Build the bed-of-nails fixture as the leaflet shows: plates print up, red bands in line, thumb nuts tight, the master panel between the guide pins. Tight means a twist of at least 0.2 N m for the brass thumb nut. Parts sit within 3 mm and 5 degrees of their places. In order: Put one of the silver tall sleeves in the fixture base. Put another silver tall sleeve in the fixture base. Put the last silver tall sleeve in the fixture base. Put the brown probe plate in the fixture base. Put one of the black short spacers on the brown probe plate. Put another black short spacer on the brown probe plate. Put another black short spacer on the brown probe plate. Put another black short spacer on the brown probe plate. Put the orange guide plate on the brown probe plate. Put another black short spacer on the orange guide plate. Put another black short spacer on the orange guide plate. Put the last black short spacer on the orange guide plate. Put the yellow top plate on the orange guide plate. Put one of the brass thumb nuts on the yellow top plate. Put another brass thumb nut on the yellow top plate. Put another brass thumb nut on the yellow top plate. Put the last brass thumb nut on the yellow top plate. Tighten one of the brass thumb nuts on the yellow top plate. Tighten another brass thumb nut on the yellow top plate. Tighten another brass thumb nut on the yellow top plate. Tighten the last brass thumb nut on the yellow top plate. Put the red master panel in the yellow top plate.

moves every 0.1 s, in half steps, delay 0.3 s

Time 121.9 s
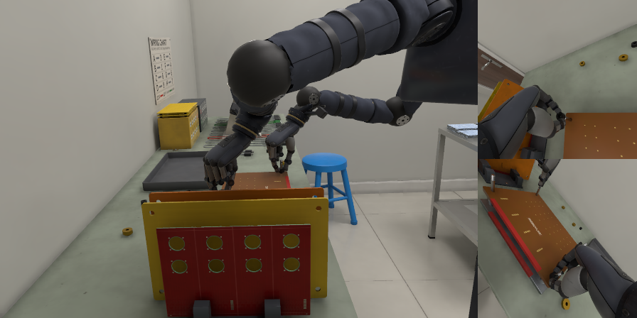C517 R528592528501600500407501464005t515533624i515561626m506545563r490543556l478542551e625559558 L487581460500600500589500545003t516465624i516439626m506455563r490457556l478459551e508511394

R500498500t500495500i500507500m500499505r500498503l500498504 L498500501
R500478500i500508500m500499504l500499503
R500454500m500499507r500498507l501498506
R500442500i500501500m500500504r500500504l501499503
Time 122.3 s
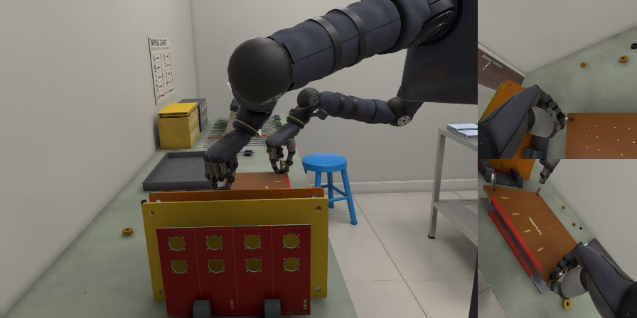C517 R528593528500600500407500464009t515530625i515562626m506545563r490543556l478542551e625560558 L487579460500600500589500545003t516465624i516439626m506455563r490457556l478459551e508511394

R500446500i500498500r500500503l500500502
R500466500m500500502r500500502l500500502
Rm500500502r500500502
Rm500500502r500500502
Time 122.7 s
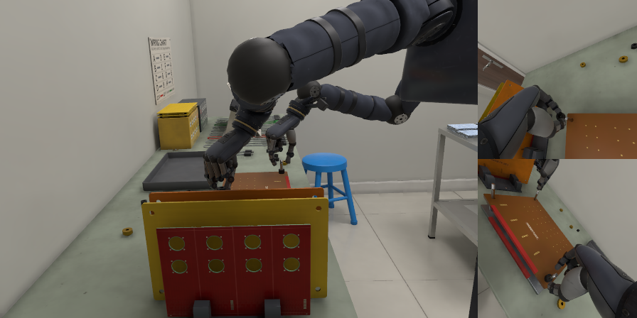C517 R528585528500600500407500464016t515526625i515570626m507544569r490541562l479539556e623558559 L487579460500600500589500545003t516465624i516439626m506455563r490457556l478459551e508511394

Rm500500502r500500502l501500502
Rm500500502 L500500500
Rr500499501 L499504498
Rm500500502 L498510496502500499500
L498512496
